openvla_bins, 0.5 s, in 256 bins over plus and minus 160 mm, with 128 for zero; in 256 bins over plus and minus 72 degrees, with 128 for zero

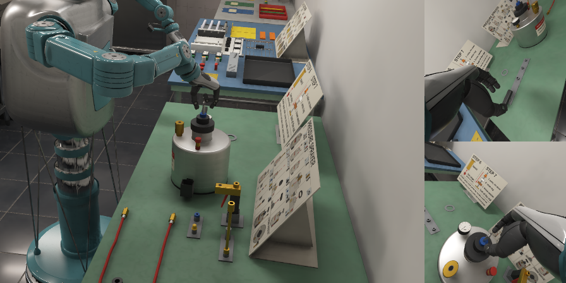R -25 -118 1420, -11 76 64, 97 -7 25, 20, tips 15 22 124, 15 72 126, 6 43 74. L -139 -333 1884, -6 88 48, -81 -32 49, 40, tips 15 -19 124, 24 -74 125, 7 -75 125. Base. Camera 868, 6 -88 -48

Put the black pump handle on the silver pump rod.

130 113 114 128 128 128 53 128 128 128 128 128 128 128 128 128 128 128 128 128 128 128 106 128 128 128 128 128 128 128 128 128 128 128 128
